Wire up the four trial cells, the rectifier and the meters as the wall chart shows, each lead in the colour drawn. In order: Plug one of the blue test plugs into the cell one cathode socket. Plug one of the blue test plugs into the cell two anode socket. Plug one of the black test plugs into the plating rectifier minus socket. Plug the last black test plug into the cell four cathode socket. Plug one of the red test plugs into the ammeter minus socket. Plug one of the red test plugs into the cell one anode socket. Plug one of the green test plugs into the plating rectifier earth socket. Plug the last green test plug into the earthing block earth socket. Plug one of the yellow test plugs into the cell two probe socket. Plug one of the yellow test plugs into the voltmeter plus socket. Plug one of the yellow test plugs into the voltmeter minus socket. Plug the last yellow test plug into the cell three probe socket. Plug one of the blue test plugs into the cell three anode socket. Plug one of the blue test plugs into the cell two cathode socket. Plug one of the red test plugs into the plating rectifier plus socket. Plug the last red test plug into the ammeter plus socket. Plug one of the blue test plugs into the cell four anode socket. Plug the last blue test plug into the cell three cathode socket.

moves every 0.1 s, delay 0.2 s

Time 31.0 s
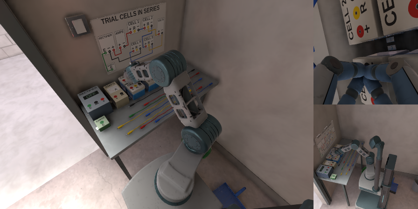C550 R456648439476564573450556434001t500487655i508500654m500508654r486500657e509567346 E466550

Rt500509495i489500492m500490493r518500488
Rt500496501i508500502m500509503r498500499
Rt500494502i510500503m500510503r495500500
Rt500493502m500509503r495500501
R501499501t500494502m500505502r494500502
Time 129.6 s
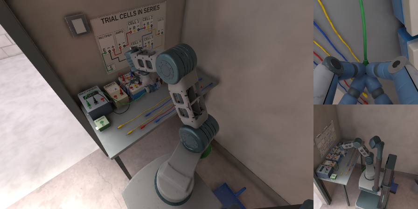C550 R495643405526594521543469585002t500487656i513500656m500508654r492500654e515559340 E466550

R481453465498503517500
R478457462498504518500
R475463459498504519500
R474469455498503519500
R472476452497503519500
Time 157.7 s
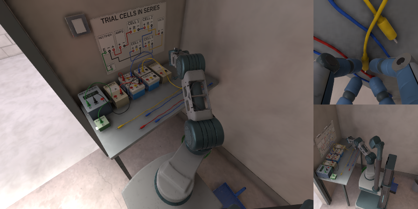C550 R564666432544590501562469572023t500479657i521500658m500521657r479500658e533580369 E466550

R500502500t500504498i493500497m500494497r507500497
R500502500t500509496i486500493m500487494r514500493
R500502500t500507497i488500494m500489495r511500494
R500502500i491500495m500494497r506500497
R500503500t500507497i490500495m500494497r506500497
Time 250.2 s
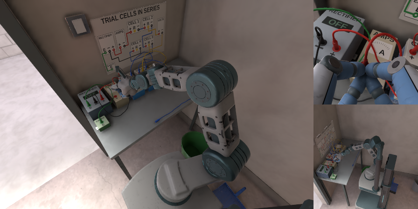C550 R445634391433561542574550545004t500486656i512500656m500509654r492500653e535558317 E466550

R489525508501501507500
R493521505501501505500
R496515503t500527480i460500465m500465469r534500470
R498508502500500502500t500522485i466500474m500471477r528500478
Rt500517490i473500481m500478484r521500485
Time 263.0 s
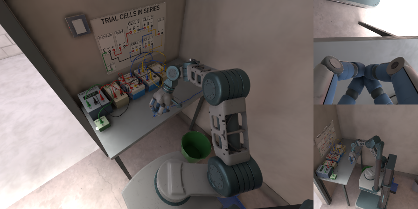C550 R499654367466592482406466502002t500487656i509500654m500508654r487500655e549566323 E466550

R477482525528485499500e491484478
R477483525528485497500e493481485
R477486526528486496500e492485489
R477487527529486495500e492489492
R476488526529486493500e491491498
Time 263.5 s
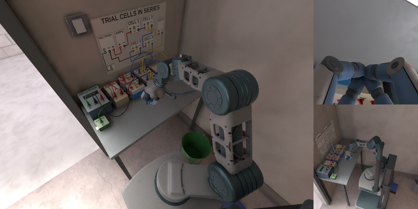C550 R488643380465592517411474462001t500487656i509500654m500508654r487500655e545559311 E466550

R475490527528487492500e489494503
R475493528528488491500e485498507
R476495527528489490500e481501511
R477499524526490489500e478504512
R479502521524492490500e476506514
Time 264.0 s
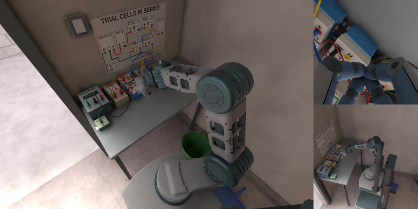C550 R476637394466580549422505438001t500487656i509500654m500508654r487500655e539555311 E466550

R482507517521493491500e474508515
R484511514518495491500e472509516
R486513512515496492500e471510517
R486513511512497494500e474513513
R489510509509498496500e479512509
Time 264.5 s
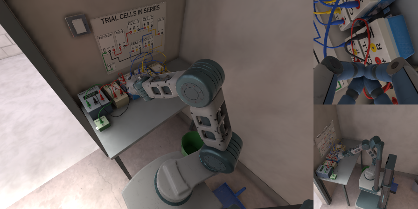C550 R464638406468557575438548437001t500487656i509500654m500508654r487500655e527558318 E466550

R492508506506499497500
R495505504
hold
hold
hold
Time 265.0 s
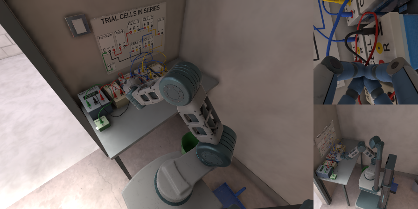C550 R459642411469549582445561443001t500487656i509500654m500507654r487500655e517563323 E466550

hold
hold
hold
hold
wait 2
R500502501
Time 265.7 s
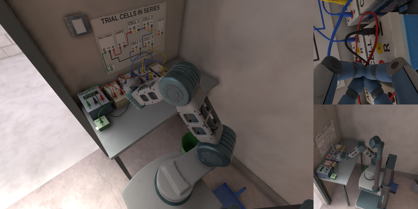C550 R459642411469548582444561443001t500487656i509500654m500507654r487500655e517563323 E466550

R500504502
R500505502
R500504501
R500503500
R500503500
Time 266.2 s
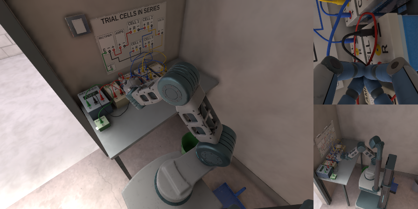C550 R459644411469548582444561443001t500487656i509500654m500507654r487500655e516564324 E466550

R500503500
R500503500
hold
R500502499
R500502499500500500500
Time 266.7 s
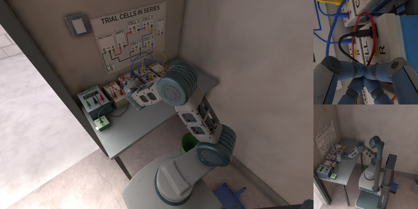C550 R459645412469548582444561443001t500487656i509500654m500507654r487500655e516565324 E466550

R500502500
hold
hold
R500501498494500498500t500531476i460500461m500461461r544500458
R501500497489500496500t500533473i458500457m500459457r546500454
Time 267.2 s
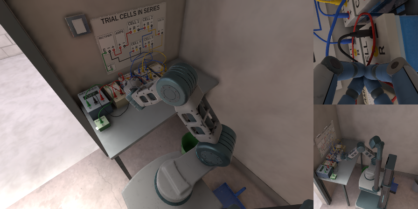C550 R459645412469548582444561444001t500487656i509500654m500507654r487500655e515565325 E466550

R501499497486500495500m500458457
R501500497486500496500
R500502498491499497500
R500504498
R501507497
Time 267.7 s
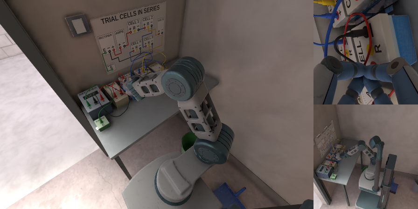C550 R459645411473564572447553433001t500487656i509500654m500507653r487500656e519561326 E466550

R501509497
R501510496
R501511497
R501511497
R501511496
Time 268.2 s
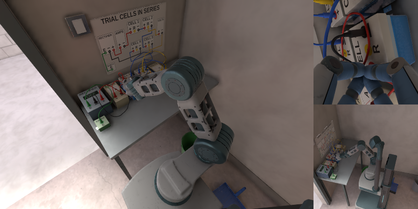C550 R459646411472563572448553433001t500487656i509500654m500507653r487500656e519561327 E466550

R501511497
R501511497
hold
hold
R501509498
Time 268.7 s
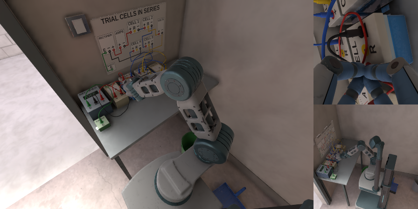C550 R459648410472564572448553433001t500487656i509500654m500507653r487500656e518562327 E466550

R501510498
R501507499498500499500
R501504499499500499500
R500501500
R500500500500500500500m500459457
R500500500500500500500t500526481i466500471m500468471r538500468
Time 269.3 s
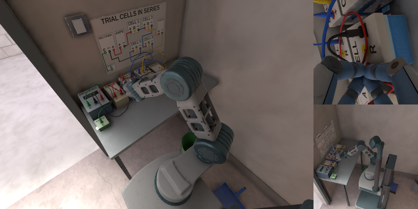C550 R459648410472563573448554434001t500487656i509500654m500507653r487500656e518562326 E466550

Rt500509494i489500492m500490493r516500490
Rt500496501i507500503m500509503r497500501
Rt500494502i509500503m500512504r494500502
Rt500494502i508500503m500512504r494500502
R500499502t500495502m500510503r494500502
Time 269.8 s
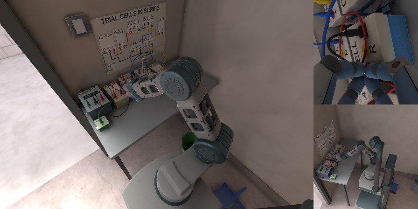C550 R459648410472563573448554434005t500486655i511500654m500510654r486500656e518562326 E466550

Rm500507503r495500502
R500499501t500500501m500506502
R500498500t500501500m500505502
R500496499t500499499i503500500m500507501r499500499
R502494493499501501500m500506501r500500499
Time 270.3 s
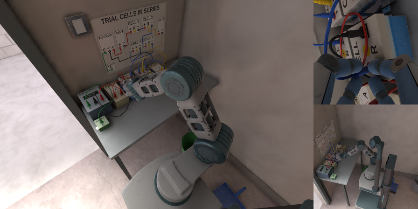C550 R460647411472563572448554433021t500480658i518500657m500520658r479500658e518562326 E466550

R504491486498502502500
R507485480495507505500
R508480477492512508500m500498500
R511477480488519512500m500496499e517491482
R515477485486524515500m500496499
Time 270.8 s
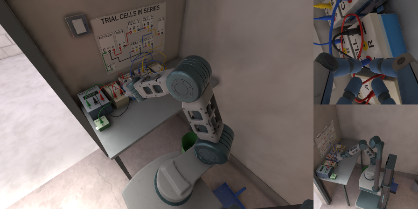C550 R462641404474565571441547435028t500479657i521500657m500526659r479500657e522558322 E466550

R524481494484529517500m500497499
R532488503483533518500
R539494512484535518500
R543497516485537516500
R545500519487538515500
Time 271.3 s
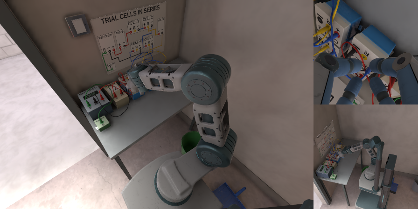C550 R472633399485577563409514461024t500479657i521500657m500522658r479500657e531554316 E466550

R545503520488538513500
R546504521490539512500e502509516
R546505521491539511500
R547506521493540509500
R546507522495541508500
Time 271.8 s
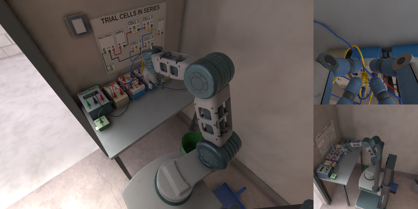C550 R499634410503589546408485536024t500479657i521500657m500522658r479500657e534556323 E466550

R545508521496541506500
R546509520497542505500
R545510521499542503500
R545511521501542501500e494520535
R544512521503541499500
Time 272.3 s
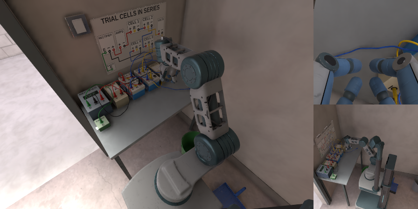C550 R524638421520594528462481590024t500479657i521500657m500522658r479500657e534561337 E466550

R544514520504541498500
R541516518504538497500
R537518515505534496500
R531520511505527495500
R524523508504520496500
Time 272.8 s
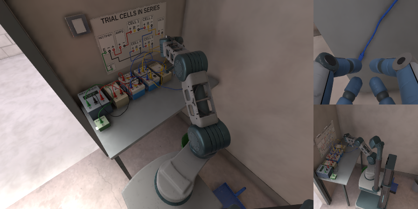C550 R547645431536593511532476592024t500479657i521500657m500522658r479500657e530572357 E466550

R516521504503514497500
R510517502502509498500
R505509501
R502503500501501499500
hold
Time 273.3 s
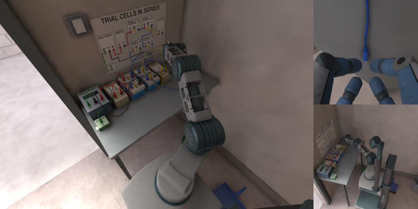C550 R557655434543590504557469577024t500479657i521500657m500522658r479500657e529581368 E466550

hold
hold
hold
R504502501e503506500
R509504501
R514506501
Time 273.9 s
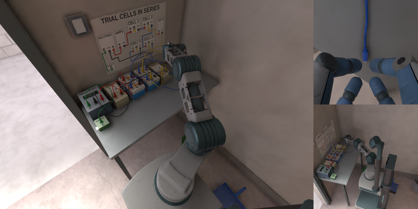C550 R557656434544590504557468576024t500479657i521500657m500522658r479500657e530582367 E466550

R514507501499499500500
R509511501
R505513500
R502514500
R501514500
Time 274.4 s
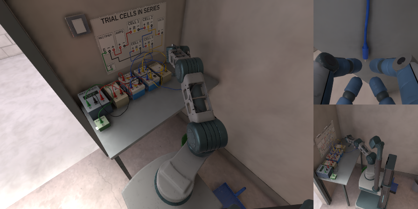C550 R563659435544590504556469577024t500479657i521500657m500522658r479500657e533585368 E466550

R499513500
R500510500t500504500i495500500m500495500r505500500
R500507500
R499504500t500504500m500495500r505500500
R499503500t500501500i499500500m500499500r501500500
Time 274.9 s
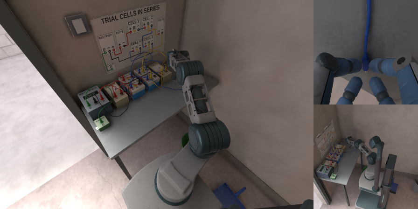C550 R564666435544590504556469577022t500479657i520500657m500521658r480500657e534588369 E466550

R500502500t500504498i494500497m500493497r506500497
R501502500t500503500i498500500m500498500r502500500
R501502500t500503499i495500498m500494498r506500498
R500502500t500504498i492500496m500493496r508500496
R500503500t500506497i490500495m500490495r510500495
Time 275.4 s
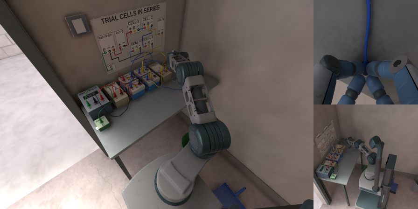C550 R563668435544590504556469577010t500485656i514500656m500513656r486500656e534589368 E466550

R500504500t500507496i488500494m500490494r510500494
R501505500t500508496i486500493m500488494r511500494
Rt500509496i484500492m500487493r513500493
Rt500510495i483500490m500485491r515500491
Rt500511495i482500490m500484491r516500491
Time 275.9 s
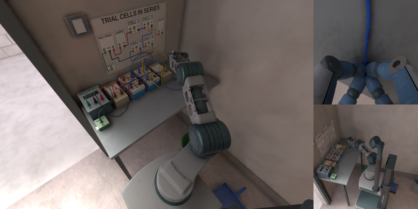C550 R563668435544590504556469577005t500486655i513500656m500510655r490500655e534589369 E466550

Rr515500491
Rm500485491
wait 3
R501502500
R501499499
R500496499
R500493500t500509495i484500491m500488493r512500493
Rt500505498i491500495m500494497r506500497
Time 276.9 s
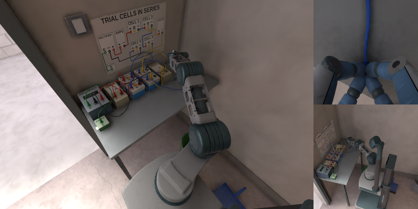C550 R563668434544590504556469577004t500487656i513500656m500509655r491500655e534589368 E466550

R500498500t500503499i493500497m500496498r504500498
Rt500503498i493500496
Rm500495497
R500499500t500505497i490500495m500492496r508500496
R500492500501500501500t500510494i483500490m500485491r515500491
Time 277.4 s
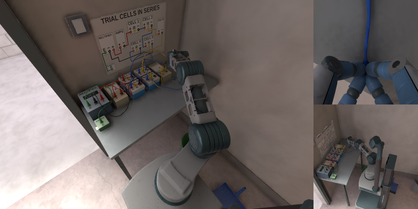C550 R563666435544590504556469577006t500486656i513500656m500510656r490500655e534588368 E466550

R499483500501501502500t500513493i479500487m500481488r519500488
R496475498502501504500
R491470497503502507500i478500487e507485485
R483467492507504513500e516485473
R473466489509507519500t500515491i476500484m500480486r520500486e523488461
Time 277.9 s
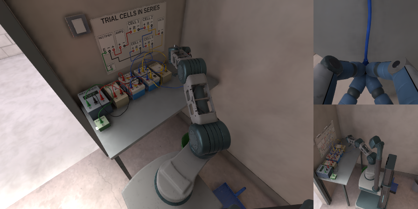C550 R563660434541591505558470576004t500486656i513500656m500509655r491500655e535584366 E466550

R466467485510508524500e529499454
R461470485510508526500t500520488i470500479m500474481r526500481
R468477487508506522500t500523485i466500474m500469476r530500476
R479485492505504515500t500526483i462500469m500466472r534500472
R485491497503503511500t500528480i459500464m500463467r537500467
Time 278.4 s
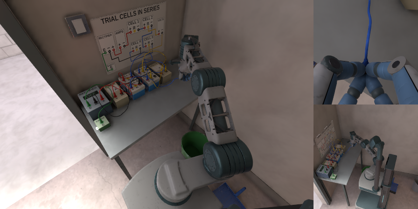C550 R545642428506598519576483563004t500486656i513500656m500509655r491500655e546582348 E466550

R486493497503503511500t500530478i457500461m500462464r538500464
R487495496503503511500e519478492
R485493495503502511500e513477491
R478491500504503516500
R466488504506506525500
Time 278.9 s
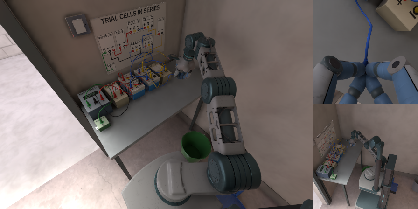C550 R537637426489596525582494558003t500486656i513500656m500508654r492500654e555586341 E466550

R457489511506508531500
R455491518505507532500e509500508
R457496524504506531500e507513517
R461502526504505529500
R466507525503504526500
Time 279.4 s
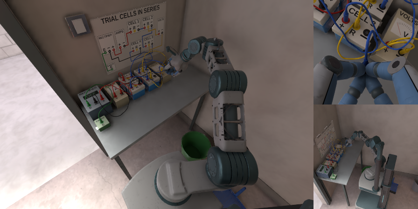C550 R519631431456582536584523550003t500486656i513500656m500508654r492500654e560578340 E466550

R471515522502504523500
R478520516502503518500
R486523510502502513500
R492521506501501508500
R495517504501501505500
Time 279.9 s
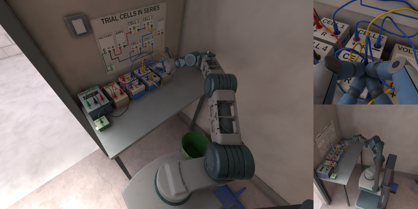C550 R500637442428554543569556545003t500486656i513500656m500508654r492500654e561589349 E466550

R496510502501500503500t500525483i463500470m500467473r532500473
Rt500520487i469500477m500474480r526500480
R500501500500500501500t500515491i476500484m500481487r519500487
Rt500513493i479500487m500483489r517500489
hold
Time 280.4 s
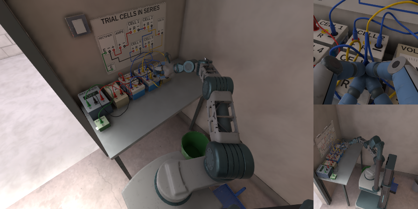C550 R498643444424549544565561545004t500486656i513500656m500509654r492500654e561594352 E466550

hold
R500501500501500499500e500505498
R500503500503501498500e498504496
R500504500
R500503500
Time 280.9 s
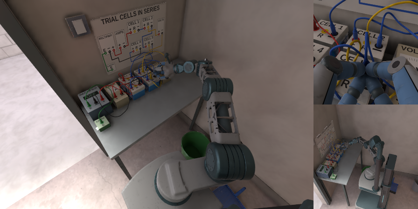C550 R498643444425549544565560545004t500486656i513500656m500509655r491500655e561596352 E466550

R500502501
R500504500
R500503500
R500502500
R500502500
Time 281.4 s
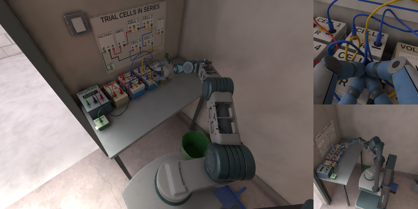C550 R498643444426548546567559546004t500486656i513500656m500509655r491500655e560594351 E466550

R500503500
hold
Rt500515492i476500485m500480487r520500487
Rt500518489i472500480m500476482r524500482
Rt500521486i468500476m500471478r528500478
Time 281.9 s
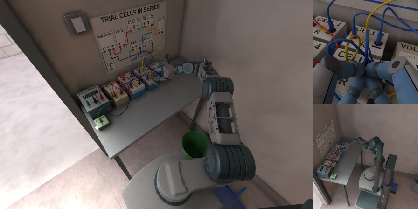C550 R498644444425548546566559546004t500486656i513500656m500509655r491500655e560595351 E466550

Rt500525483i463500470m500467472r533500472
R500501500498500496500t500532476i455500457m500459460r541500460
R501500499495500492500t500534473i452500452m500457455r543500456
R501499499493501489500t500532475i454500456m500459459r541500460
R502499499493501487500t500528480i459500464m500464468r536500468
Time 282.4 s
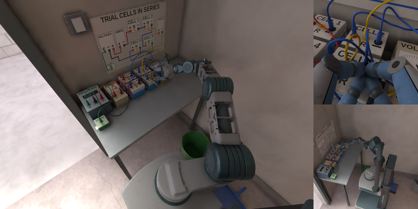C550 R498644444427552545568557545003t500486656i513500656m500508654r492500654e560594351 E466550

R502501499494501490500t500523485i465500473m500470476r530500476
R503503499t500526482i461500467m500465470r534500470
R503506499t500530478i457500460m500461464r538500464
R502508499t500533475i454500454m500458458r541500458
R501508500t500534473i452500451m500457455r543500455
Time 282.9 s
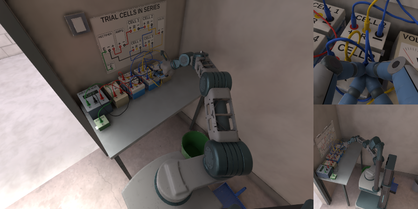C550 R499644443436565541577550540003t500486656i513500656m500508654r492500654e556588352 E466550

R502509499
R502510499499500499500
R502510499
hold
hold
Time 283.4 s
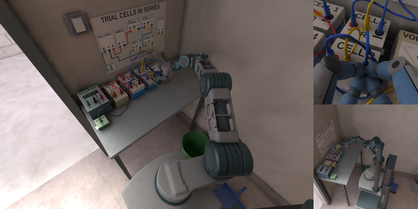C550 R499645443436564542576550541003t500486656i513500656m500508654r492500654e557589352 E466550

hold
hold
hold
hold
R502506499
R502508499
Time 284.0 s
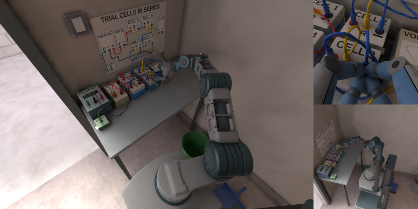C550 R499646443436564541576550541003t500486656i513500656m500508654r492500654e557589352 E466550

R502509499
R501506499
R501503499499500499500
R500500500
R500499500500500500500i453500452m500457456r542500456
Rt500526482i461500467m500466470r533500471
